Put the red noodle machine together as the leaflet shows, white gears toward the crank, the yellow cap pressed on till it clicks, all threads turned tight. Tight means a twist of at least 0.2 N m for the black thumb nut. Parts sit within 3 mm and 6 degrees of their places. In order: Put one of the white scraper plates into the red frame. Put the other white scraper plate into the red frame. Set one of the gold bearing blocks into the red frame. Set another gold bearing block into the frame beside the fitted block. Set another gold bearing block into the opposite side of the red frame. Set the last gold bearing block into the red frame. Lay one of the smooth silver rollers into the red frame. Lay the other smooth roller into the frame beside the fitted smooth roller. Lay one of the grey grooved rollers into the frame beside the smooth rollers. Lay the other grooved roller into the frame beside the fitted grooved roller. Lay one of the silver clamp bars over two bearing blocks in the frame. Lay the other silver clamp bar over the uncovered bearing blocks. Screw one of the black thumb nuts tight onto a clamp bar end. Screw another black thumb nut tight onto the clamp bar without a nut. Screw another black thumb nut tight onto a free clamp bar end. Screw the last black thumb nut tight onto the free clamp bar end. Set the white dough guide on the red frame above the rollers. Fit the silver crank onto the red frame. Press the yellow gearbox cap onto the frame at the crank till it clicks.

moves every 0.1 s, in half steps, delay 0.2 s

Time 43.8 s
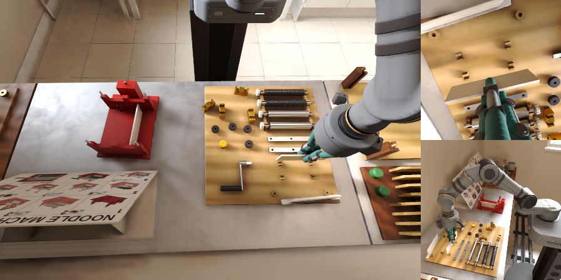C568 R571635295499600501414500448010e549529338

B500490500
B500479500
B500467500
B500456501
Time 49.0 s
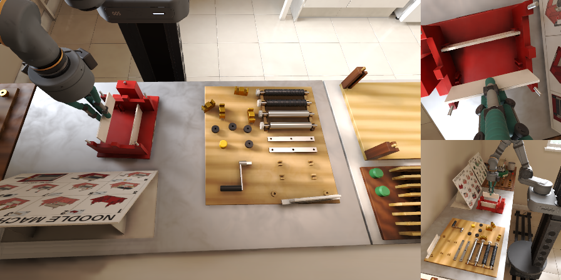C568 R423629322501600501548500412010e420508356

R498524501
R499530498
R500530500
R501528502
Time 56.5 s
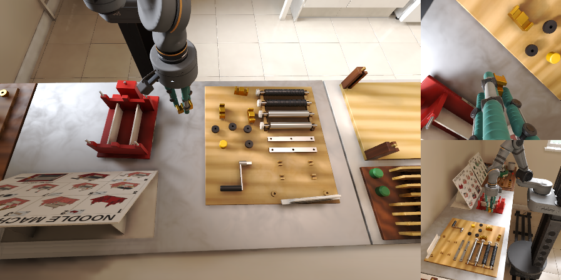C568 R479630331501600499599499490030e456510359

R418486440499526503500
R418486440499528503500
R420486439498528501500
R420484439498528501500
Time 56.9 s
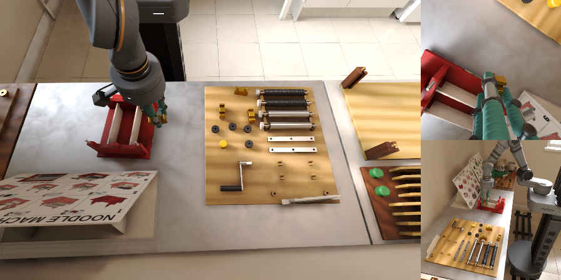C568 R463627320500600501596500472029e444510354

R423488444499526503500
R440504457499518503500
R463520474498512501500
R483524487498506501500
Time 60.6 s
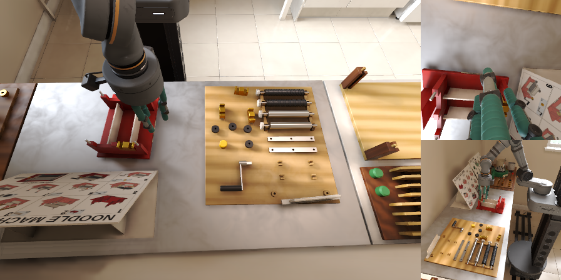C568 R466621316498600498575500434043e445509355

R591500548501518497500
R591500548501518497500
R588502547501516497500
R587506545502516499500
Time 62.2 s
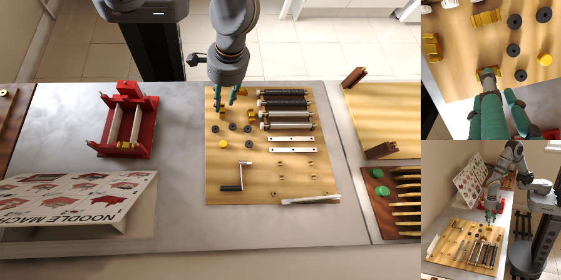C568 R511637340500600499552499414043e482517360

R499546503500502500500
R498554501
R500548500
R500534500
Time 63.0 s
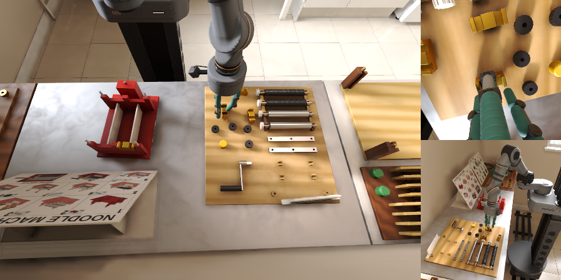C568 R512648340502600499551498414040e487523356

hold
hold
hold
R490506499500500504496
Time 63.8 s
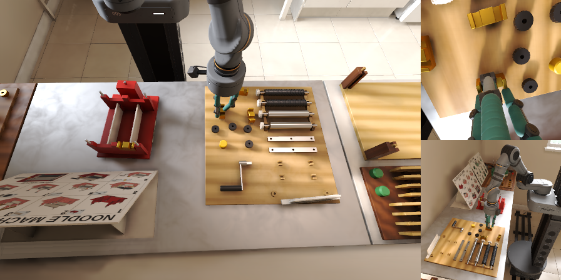C568 R511647340500600500551500414036e487523356

R500450500
R499470498
R500490500
hold
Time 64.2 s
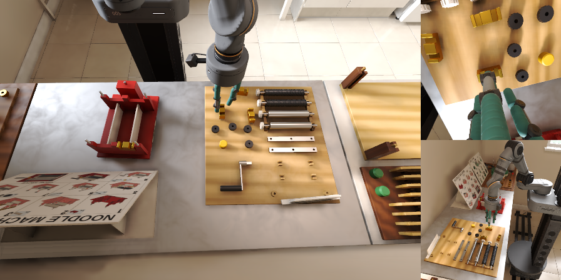C568 R511637340500600499551499414042e482517360

hold
hold
hold
R501524497503500501500
R500546496
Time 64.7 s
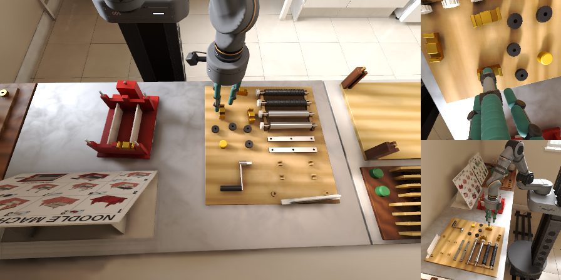C568 R511637340500600499551499414043e482516361

R500554496
R499548498e529526482
R499536503
R501524502
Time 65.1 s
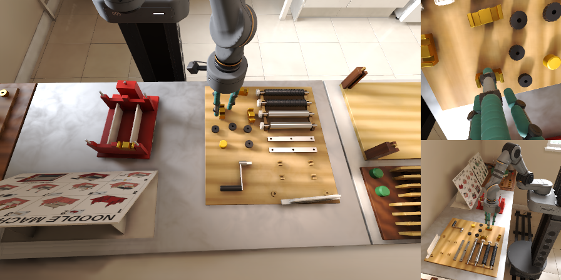C568 R511645339499600500551501414043e485521357

R500512500
hold
hold
R500500500500498500480
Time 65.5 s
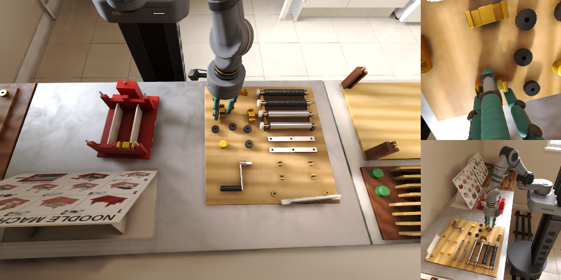C568 R511651339499600500551500414043e489525355

hold
R499500498500500500500
hold
hold
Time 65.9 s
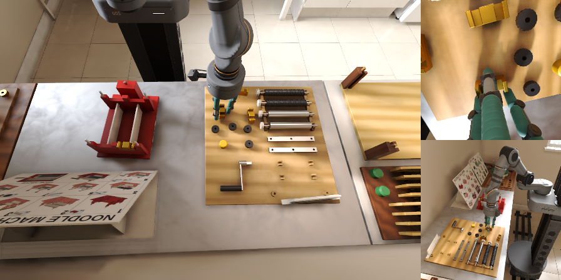C568 R511651339500600500552500415038e489525355

hold
hold
R500500500500500500490
hold
hold
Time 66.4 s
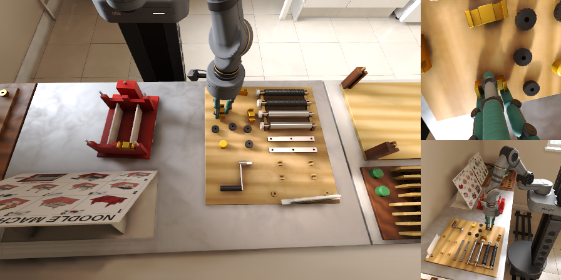C568 R511651339500600500552500415030e489525355

hold
hold
R497478499500502500500
R491458496500506500500
R463458485500520500500
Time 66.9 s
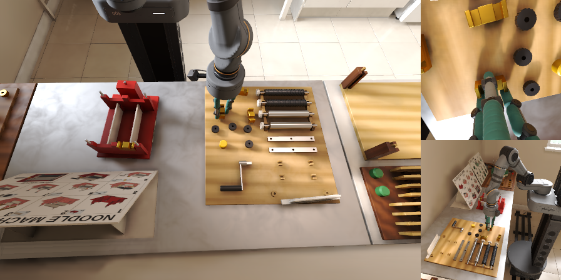C568 R511651339500600500552500415030e489525355

R432466474500536500500
R414472464500546500500
R408476461500548500500
R406478462501550502500
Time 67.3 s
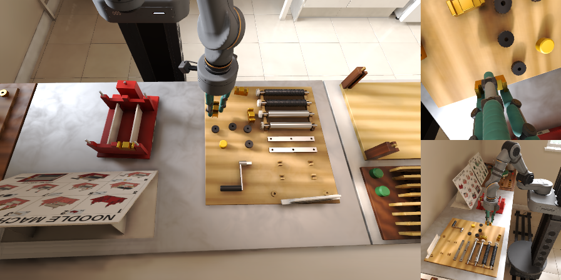C568 R503642336500600500538500408030e480518356

R406476462501550502500
R406476462500550500500
R404476463498550501500
R406476462499550503500
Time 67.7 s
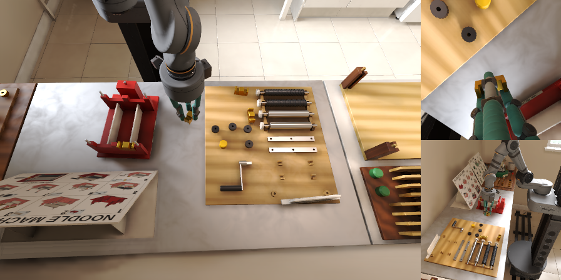C568 R482637327500600500501500400030e463513352

R406476462501550502500
R406476459500550500500
R405476460498552501500
R403476461498550501500
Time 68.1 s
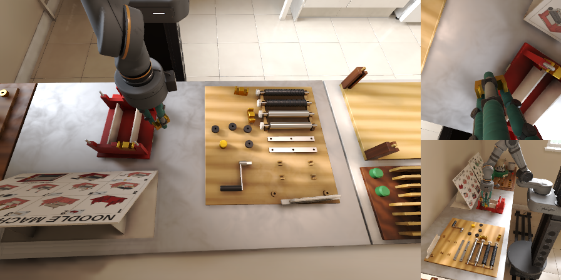C568 R461632319500600500463500407030e448511351

R406476462498550501500
R408478461500550500500
R409480462501548502500
R428498471499538503500
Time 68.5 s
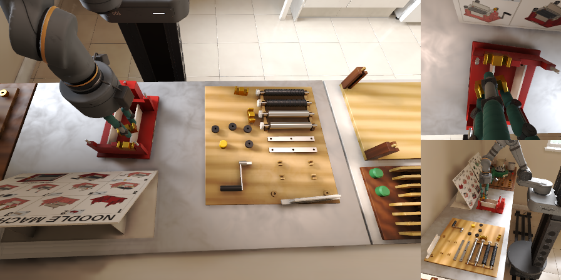C568 R440626310500600500430500428030e434510350

R455518481498524501500
R479524489498512501500
R493520497
R500510500
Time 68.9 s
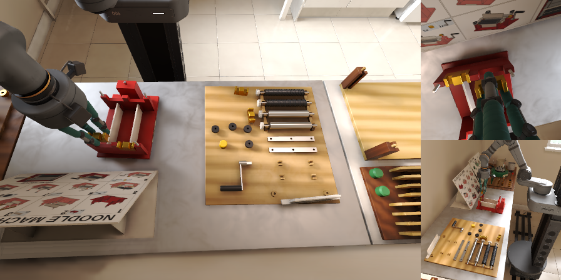C568 R424626304500600500413500451030e425512346

hold
hold
hold
R503502501
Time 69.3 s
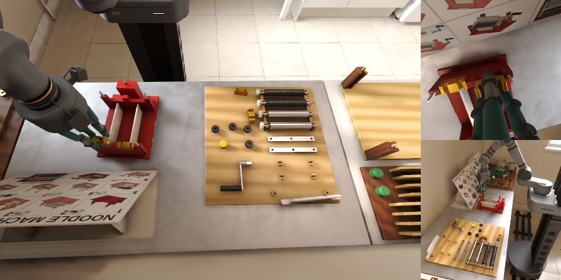C568 R424629303500600500412500453030e425513345

R503506501502500499500
R501514502
R500524500
R500528500
R500528500
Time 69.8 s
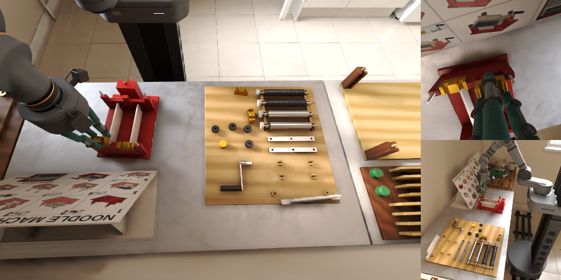C568 R424630303500600501412501453030e425514343

R500524500
R500518500
hold
R500502500
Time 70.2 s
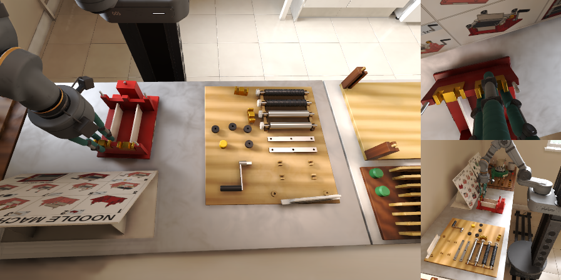C568 R424636303500600501412500453030e425517340

hold
hold
R500500500499500498510
R500500500499500498507
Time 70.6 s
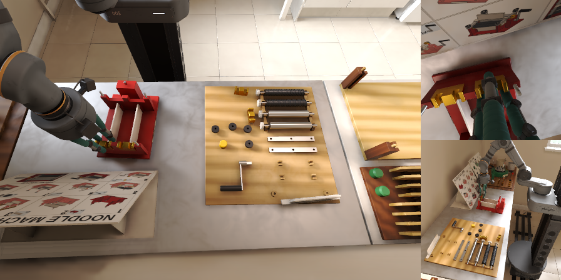C568 R424638303500600501412500453030e425518339

hold
hold
R500496500
R501478502
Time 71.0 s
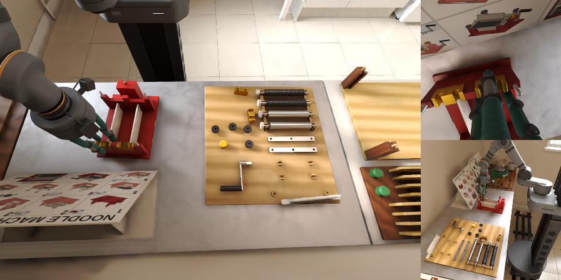C568 R424638303501600500412501453037e424517339

R507462503500498500500
R528464515500492500500
R555478527501486502505
R578492539501482502500
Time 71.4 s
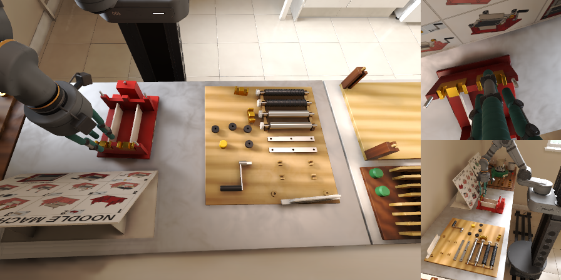C568 R425632304501600500413501452037e425515342

R592500546500478500504
R594500550500476500500
R593500551502478499500
R594502550502478499500
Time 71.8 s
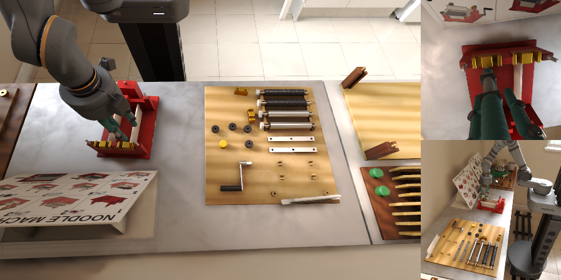C568 R443630313500600500421500439042e435511348

R593502548502476499500
R593500548500476500500
R594500550500478500500
R595502552502478499500
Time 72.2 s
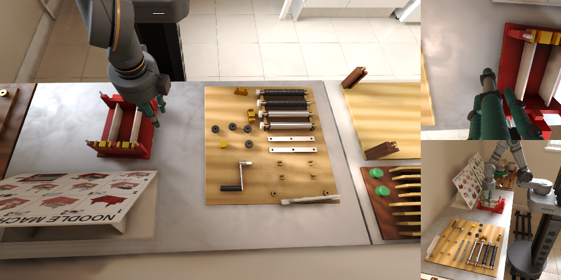C568 R463631324500600500433500426042e448509354

R596502549502476499500
R593502548500476500500
R593502548499478498500
R594502550501478497500
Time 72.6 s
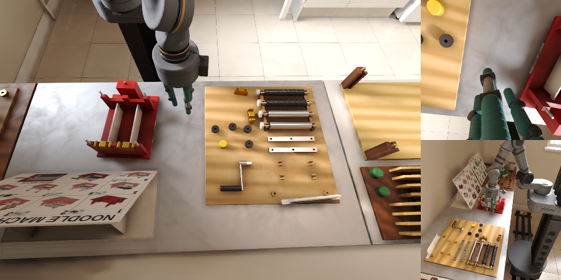C568 R484631335499600500447500415042e462508360

R594500550502478499500
R593500548500476500500
R594502550500476500500
R594502550502478499500
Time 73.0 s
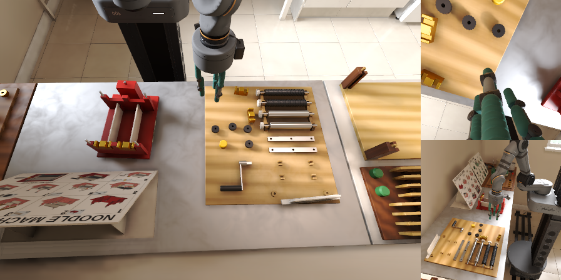C568 R505631346499600500462500407042e476509366

R591504548501478497500
R576514540499480498500
R559522531500486500500
R534522517501492497500
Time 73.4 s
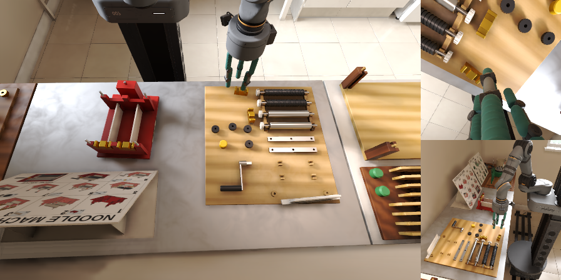C568 R525632357499600500479500402042e490513373

R509518504501498497500
R496510498
hold
hold
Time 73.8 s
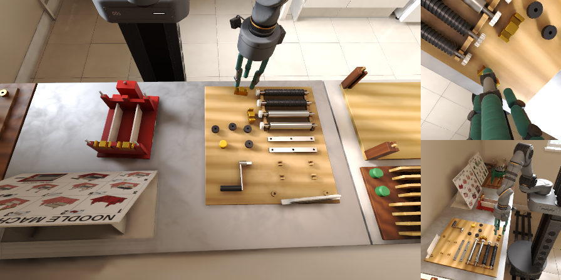C568 R531636360499600500484500401042e498516374

hold
R500522500500498500500
R500546500501496502500
R501554502
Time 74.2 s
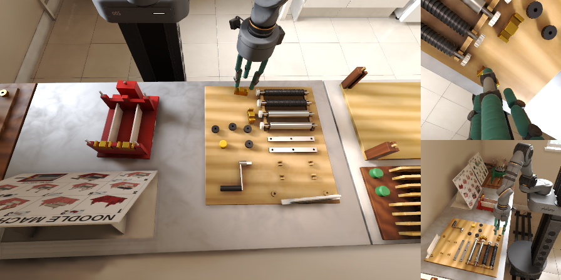C568 R531637360500600500484500401042e498517374

R501548502
R498536501
R497524499
R500512500
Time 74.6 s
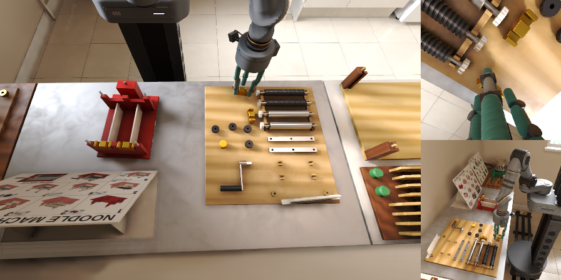C568 R531648360499600500485500401042e504523372

hold
hold
R500498500500500500480
hold
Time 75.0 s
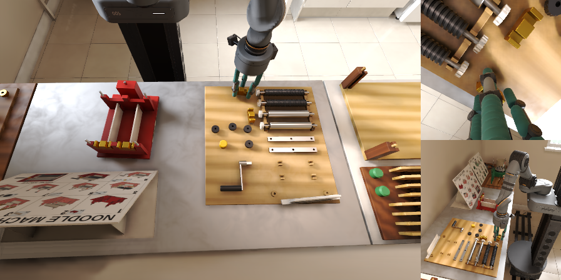C568 R531650360499600500485500401042e506525371

hold
hold
hold
hold
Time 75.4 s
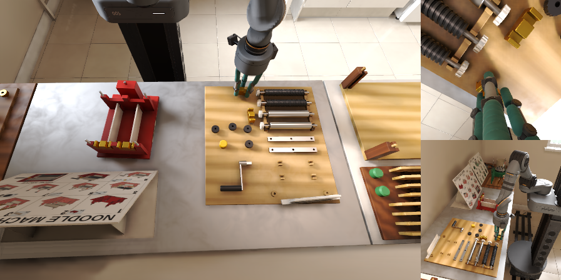C568 R531650360499600500485500401030e506525371

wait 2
R500484500
R500468500
R500462500
R500460500
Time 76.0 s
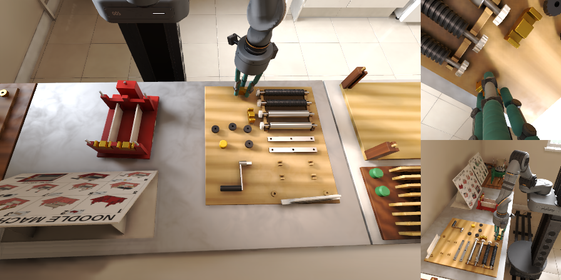C568 R531649360499600500485500401029e505524371

R502452499
R502448499
R500466500
hold
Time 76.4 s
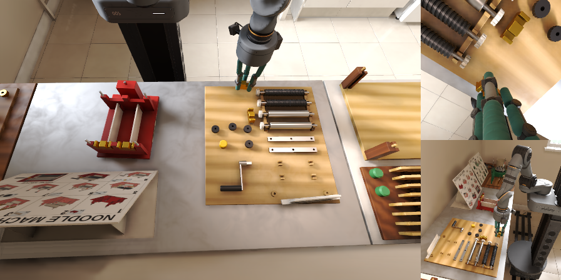C568 R531640360499600500485500401029e500518373

R500500500
hold
B500501500
B500509500
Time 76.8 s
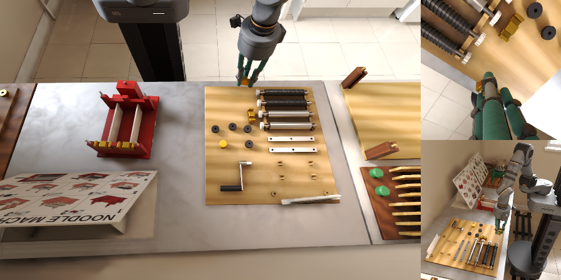C568 R531635360499600500485500401029e497516374

B500522500
B500537500
B500549500
B500555500
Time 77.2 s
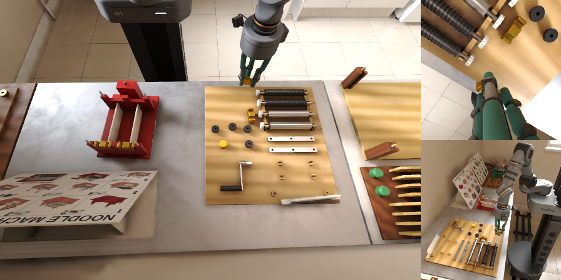C568 R533635360500600500485500401029e501516374

B500555500
B500550500
B500540500
B500527500
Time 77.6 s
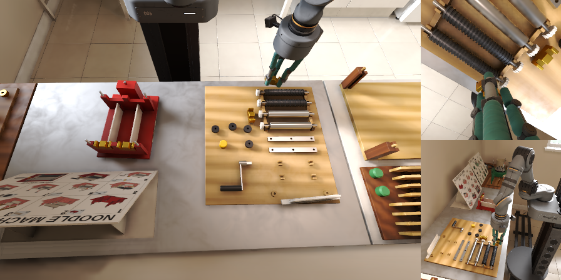C568 R558635361499600500485500401029e525516375

R496498500501500497500 B500511500
hold
R494496499
hold
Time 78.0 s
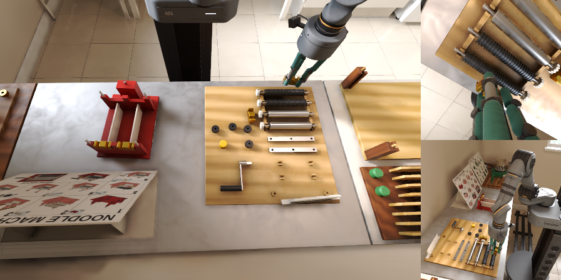C568 R572636362499600500485500401029e537516376

hold
hold
hold
hold
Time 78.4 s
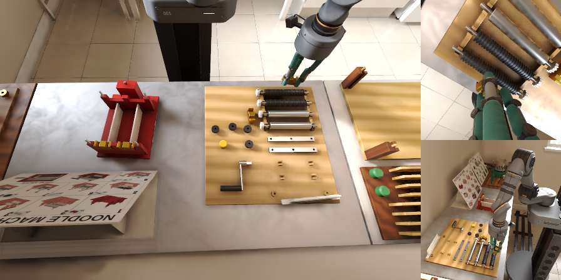C568 R570635361500600501485501401029e536516376

hold
R479460497
R453424492500498500500
R427428489
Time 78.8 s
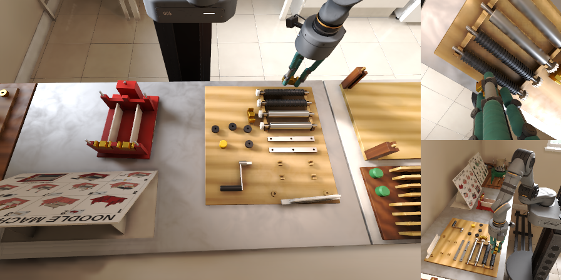C568 R570635361500600501485501401029e536516376

R414454487
R408476484501498502500
R401488484
R392494482501496502500
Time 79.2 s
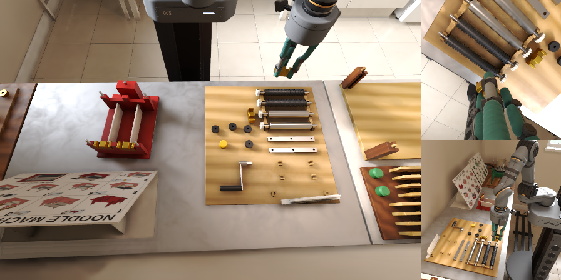C568 R556622359501600500486500401029e519507378

R391498483
R391500483499498503500
R391500483499498503500
R391500483e414496494
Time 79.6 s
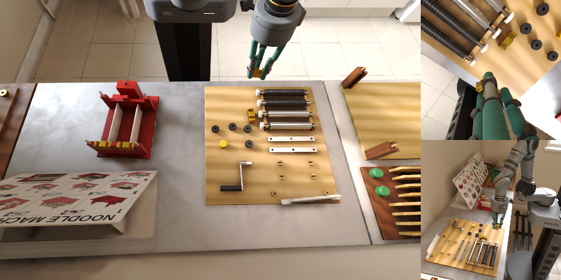C568 R533620355501600501489501401029e501503378

R391500483501498502500e408498491
R390498481501496502500e411500496
R392498482500496500500e414500501
R393500484e418500504
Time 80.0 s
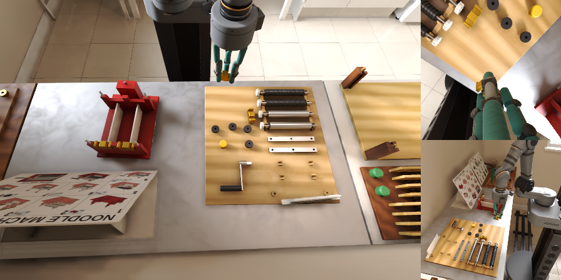C568 R509620351500600500490500400029e483501377

R391500483500498500500e422502506
R390500481e425506509
R390500481501498502500e429508511
R391498483499498503500e435508512
